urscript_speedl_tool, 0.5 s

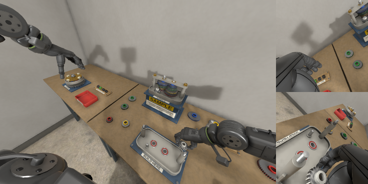R 215 468 190, 1 100 -1, -84 1 54, 33, tips 13 15 104, 20 60 105, 6 61 105, -8 34 48, -18 34 43. L -282 177 370, 0 100 0, -39 0 -92, 81, tips 13 10 103, 18 -89 104, 3 -90 105, -11 -90 102, -24 -88 86. Base. Camera 572, 0 62 79, 100 0 0

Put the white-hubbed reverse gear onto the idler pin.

speedl(in_tool([0.110, 0.219, 0.016, 0.01, 0.00, 0.11]), a=5) # right
rq_move(199) # right
set_thumb([0.000, 0.000, 0.000]) # right
set_index([0.000, 0.000, 0.000]) # right
set_middle([0.000, 0.000, 0.000]) # right
set_ring([0.000, 0.002, -0.002]) # right
set_little([-0.001, 0.002, -0.002]) # right
speedl(in_tool([-0.002, 0.000, 0.001, 0.00, 0.00, 0.00]), a=5) # left
rq_move(0) # left
set_thumb([0.000, 0.000, 0.000]) # left
set_index([0.000, 0.000, 0.000]) # left
set_middle([0.000, 0.000, 0.000]) # left
set_ring([0.000, 0.000, 0.000]) # left
set_little([0.000, 0.000, 0.000]) # left
set_base([0.000, 0.000, 0.000])
